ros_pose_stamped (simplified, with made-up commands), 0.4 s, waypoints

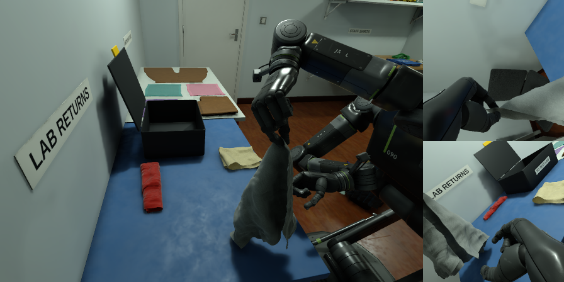R 461 28 115, 80 53 -29, 56 -83 0, 29, tips 15 16 125, 15 78 125, 6 44 74, -10 41 66, -22 39 59. L 592 76 354, -26 60 -75, -92 -40 0, 0, tips 14 -42 124, 17 -54 125, 6 -45 63, -10 -43 56, -22 -41 51. Base. Camera 812 411 577, -19 -82 -53, -98 19 5
right_pose: {position: {x: 0.4606, y: 0.0278, z: 0.1150}, orientation: {x: -0.768, y: -0.232, z: -0.571, w: 0.174}}
right_gripper: {position: 0.0294}
right_thumb: {thumb_x: 0.0149, thumb_y: 0.0164, thumb_z: 0.1246}
right_index: {index_x: 0.0152, index_y: 0.0777, index_z: 0.1254}
right_middle: {middle_x: 0.0063, middle_y: 0.0438, middle_z: 0.0738}
right_ring: {ring_x: -0.0099, ring_y: 0.0407, ring_z: 0.0662}
right_little: {little_x: -0.0215, little_y: 0.0393, little_z: 0.0592}
left_pose: {position: {x: 0.5916, y: 0.0757, z: 0.3541}, orientation: {x: -0.783, y: 0.514, z: 0.294, w: 0.191}}
left_gripper: {position: 0.0000}
left_thumb: {thumb_x: 0.0143, thumb_y: -0.0416, thumb_z: 0.1237}
left_index: {index_x: 0.0166, index_y: -0.0544, index_z: 0.1251}
left_middle: {middle_x: 0.0061, middle_y: -0.0449, middle_z: 0.0628}
left_ring: {ring_x: -0.0098, ring_y: -0.0426, ring_z: 0.0557}
left_little: {little_x: -0.0217, little_y: -0.0414, little_z: 0.0512}
base: {forward: 0.0000, left: 0.0000, turn_left: 0.000}

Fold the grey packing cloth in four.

right_pose: {position: {x: 0.4697, y: 0.0486, z: 0.1183}, orientation: {x: -0.765, y: -0.190, z: -0.597, w: 0.148}}
right_gripper: {position: 0.0301}
right_thumb: {thumb_x: 0.0149, thumb_y: 0.0155, thumb_z: 0.1246}
right_index: {index_x: 0.0153, index_y: 0.0771, index_z: 0.1254}
right_middle: {middle_x: 0.0063, middle_y: 0.0438, middle_z: 0.0733}
right_ring: {ring_x: -0.0099, ring_y: 0.0408, ring_z: 0.0659}
right_little: {little_x: -0.0213, little_y: 0.0393, little_z: 0.0593}
left_pose: {position: {x: 0.5916, y: 0.0761, z: 0.3542}, orientation: {x: -0.783, y: 0.514, z: 0.294, w: 0.191}}
left_thumb: {thumb_x: 0.0172, thumb_y: -0.0567, thumb_z: 0.1180}
left_index: {index_x: 0.0195, index_y: -0.0387, index_z: 0.1188}
left_ring: {ring_x: -0.0100, ring_y: -0.0425, ring_z: 0.0556}
left_little: {little_x: -0.0214, little_y: -0.0414, little_z: 0.0513}
base: {forward: 0.0000, left: -0.0002, turn_left: 0.000}
